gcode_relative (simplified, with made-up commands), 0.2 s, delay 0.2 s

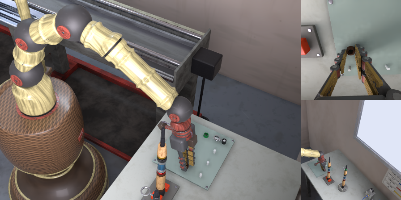R 698 -194 25, 16 -6 -98, 34 94 0, 22. Camera 707 -913 1166, -13 65 -75, 98 20 0

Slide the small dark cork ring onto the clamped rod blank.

G91 G1 X-0.1 Y0.0 Z26.3 A0.0 B0.0 C0.0 S14.8
